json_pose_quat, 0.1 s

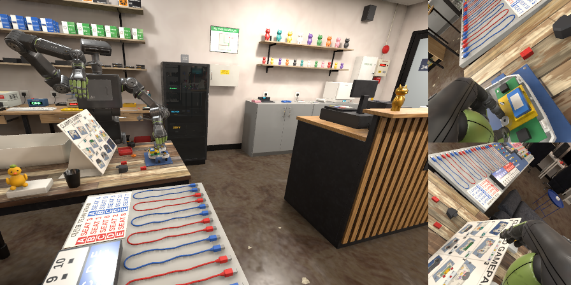R 424 -45 1107, 0 0 -100, 100 0 0, 96, tips 15 -12 123, 21 106 124, 4 106 125, -13 107 122, -28 104 102. L 563 314 804, -1 0 -100, -100 0 1, 3, tips 13 -35 124, 15 -62 125, 7 -44 66, -10 -41 58, -22 -41 53. Base. Camera 1747 138 1244, -86 40 -32, 41 91 4
{"right": {"position": [0.424, -0.045, 1.107], "rotation": [0.000, 0.707, 0.707, -0.001], "gripper": 0.096, "thumb": [0.015, -0.012, 0.123], "index": [0.021, 0.106, 0.124], "middle": [0.004, 0.106, 0.125], "ring": [-0.013, 0.107, 0.122], "little": [-0.028, 0.104, 0.102]}, "left": {"position": [0.563, 0.314, 0.804], "rotation": [0.004, 0.706, -0.708, -0.006], "gripper": 0.003, "thumb": [0.013, -0.035, 0.124], "index": [0.015, -0.062, 0.125], "middle": [0.007, -0.044, 0.066], "ring": [-0.010, -0.041, 0.058], "little": [-0.022, -0.041, 0.053]}, "base": [0.000, 0.000, 0.000]}

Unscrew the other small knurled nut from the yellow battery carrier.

{"right": {"position": [0.424, -0.044, 1.107]}, "left": {"position": [0.566, 0.314, 0.805], "rotation": [-0.001, 0.540, -0.842, -0.006], "gripper": 0.002, "thumb": [0.013, -0.037, 0.124], "index": [0.015, -0.060, 0.125], "middle": [0.006, -0.044, 0.066]}}
